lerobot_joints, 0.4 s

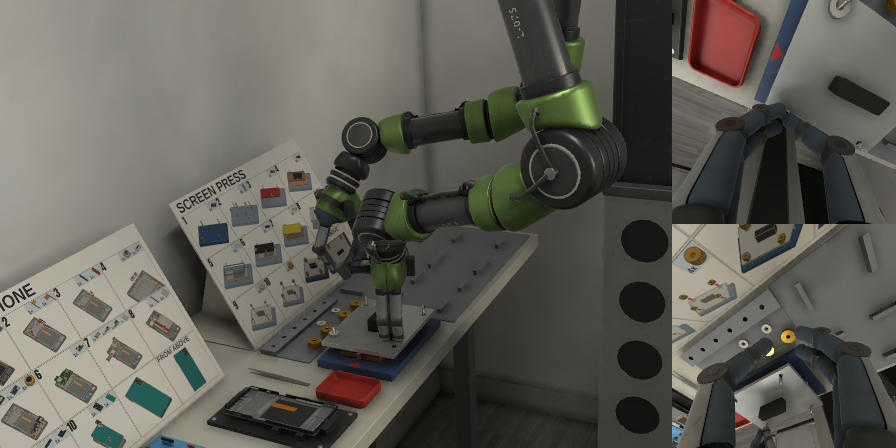R joints -15 0 81 34 -56 121, 467 -62 894, -1 0 -100, -48 -88 0, 24, tips 0 -21 146, 12 20 146, -12 19 147. L joints -12 -27 100 41 -56 104, 278 118 873, 0 0 -100, 35 -94 0, 0, tips 0 7 145, 12 -6 147, -12 -9 146. Torso joints 843. Base. Camera -354 1346 1599, 47 -80 -36, -87 -48 -8
{"right_j1.pos": -15.3, "right_j2.pos": -0.5, "right_j3.pos": 81.4, "right_j4.pos": 33.9, "right_j5.pos": -55.9, "right_j6.pos": 121.2, "right_grip.pos": 19, "right_thumb_x.pos": 0.0, "right_thumb_y.pos": -21.3, "right_thumb_z.pos": 145.6, "right_index_x.pos": 11.5, "right_index_y.pos": 19.8, "right_index_z.pos": 146.2, "right_middle_x.pos": -11.5, "right_middle_y.pos": 19.4, "right_middle_z.pos": 146.6, "left_j1.pos": -12.3, "left_j2.pos": -27.4, "left_j3.pos": 100.0, "left_j4.pos": 40.5, "left_j5.pos": -55.7, "left_j6.pos": 104.3, "left_grip.pos": 0, "left_thumb_x.pos": 0.0, "left_thumb_y.pos": 7.0, "left_thumb_z.pos": 145.1, "left_index_x.pos": 11.5, "left_index_y.pos": -6.2, "left_index_z.pos": 146.7, "left_middle_x.pos": -11.5, "left_middle_y.pos": -8.9, "left_middle_z.pos": 146.3, "t1.pos": 843.0, "forward.pos": 0.0, "left.pos": 0.0, "turn_left.pos": 0.0}

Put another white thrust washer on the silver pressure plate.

{"right_j1.pos": -18.3, "right_j2.pos": 1.1, "right_j3.pos": 78.1, "right_j4.pos": 33.3, "right_j5.pos": -52.8, "right_j6.pos": 123.1, "right_grip.pos": 19, "right_thumb_x.pos": 0.0, "right_thumb_y.pos": -21.2, "right_thumb_z.pos": 144.9, "right_index_x.pos": 11.5, "right_index_y.pos": 19.7, "right_index_z.pos": 146.3, "right_middle_x.pos": -11.5, "right_middle_y.pos": 19.8, "right_middle_z.pos": 146.7, "left_j1.pos": -12.1, "left_j2.pos": -27.5, "left_j3.pos": 100.0, "left_j4.pos": 40.6, "left_j5.pos": -55.8, "left_j6.pos": 104.0, "left_grip.pos": 0, "left_thumb_x.pos": 0.0, "left_thumb_y.pos": 6.3, "left_thumb_z.pos": 144.1, "left_index_x.pos": 11.5, "left_index_y.pos": -6.0, "left_index_z.pos": 145.6, "left_middle_x.pos": -11.5, "left_middle_y.pos": -8.1, "left_middle_z.pos": 145.2, "t1.pos": 842.9, "forward.pos": -0.2, "left.pos": 0.0, "turn_left.pos": 0.0}
